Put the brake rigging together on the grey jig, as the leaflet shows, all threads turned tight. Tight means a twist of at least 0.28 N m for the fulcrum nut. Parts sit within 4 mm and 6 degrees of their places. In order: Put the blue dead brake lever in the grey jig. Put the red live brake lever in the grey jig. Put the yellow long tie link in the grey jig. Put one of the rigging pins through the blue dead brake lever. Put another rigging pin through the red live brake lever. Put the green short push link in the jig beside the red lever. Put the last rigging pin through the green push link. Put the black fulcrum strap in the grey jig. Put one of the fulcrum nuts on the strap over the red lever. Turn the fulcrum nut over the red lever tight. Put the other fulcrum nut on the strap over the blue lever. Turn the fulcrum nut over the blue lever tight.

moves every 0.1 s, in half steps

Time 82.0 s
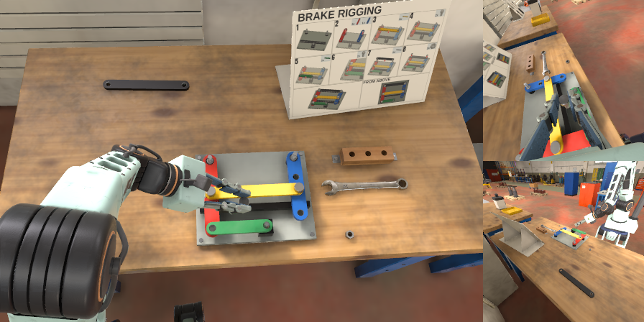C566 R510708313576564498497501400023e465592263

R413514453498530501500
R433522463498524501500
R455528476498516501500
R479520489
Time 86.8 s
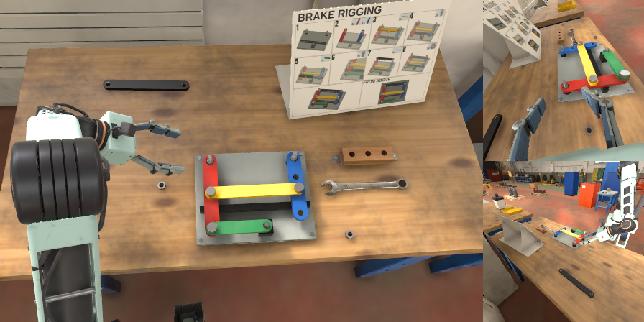C566 R472715350575564515520499402086e455609289

R455506591503474501500
R455508591503474501500e488532530
R455510591500474500500e488538532
R453514594500474500500e486540531
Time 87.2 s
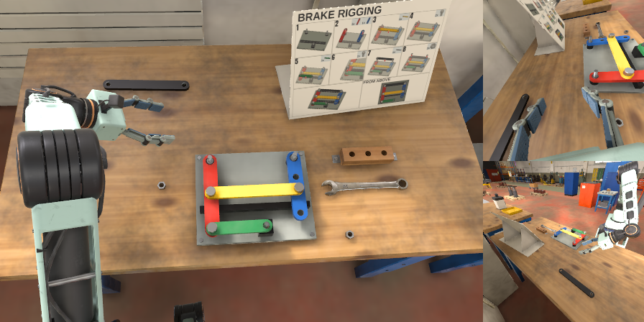C566 R462717370571564528537499407086e451617295

R453514594503474501500e483540530
R455514591503476501500e484540527
R455518591503474501500e482544528
R455520591502474499500e482546528
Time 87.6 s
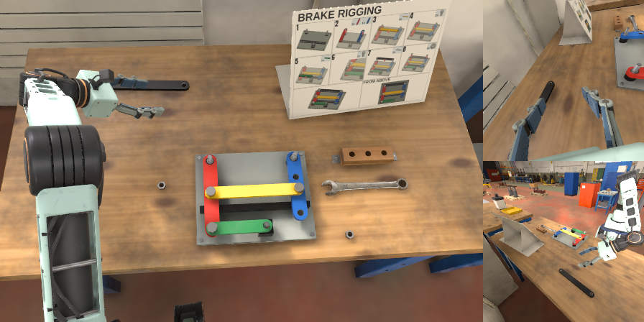C566 R451720390565565540553499415086e447627302

R455522587502474499500e482550528
R458524583503476501500
R466530566503480501500
R478530544503486501500
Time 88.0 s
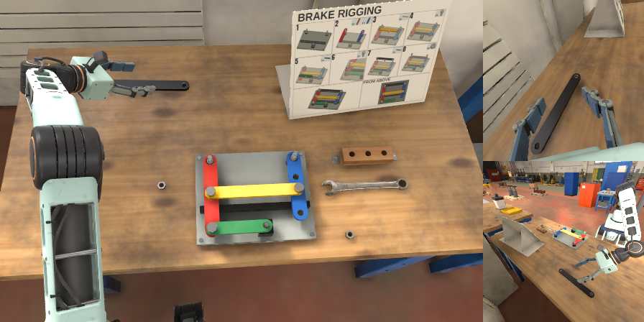C566 R443725407558564550565499424086e443638308

R489522523
hold
hold
hold
